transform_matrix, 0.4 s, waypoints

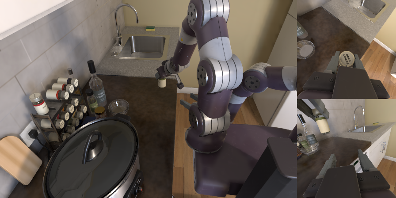R 418 228 78, 66 75 -5, 75 -67 0, 70. L 439 371 208, 62 36 -69, 52 -85 2, 44. Camera -381 305 738, 76 13 -64, 15 -99 -3
right matrix: 0.033 0.746 0.665 0.418 0.043 -0.666 0.745 0.228 0.999 0.004 -0.054 0.078; gripper: 0.070
left matrix: 0.584 0.522 0.622 0.439 0.374 -0.853 0.365 0.371 0.720 0.020 -0.693 0.208; gripper: 0.044

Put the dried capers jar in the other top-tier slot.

right matrix: 0.032 0.755 0.655 0.406 0.035 -0.656 0.754 0.215 0.999 -0.001 -0.048 0.078
left matrix: 0.404 0.804 0.437 0.382 0.565 -0.595 0.572 0.460 0.719 0.016 -0.695 0.249; gripper: 0.034
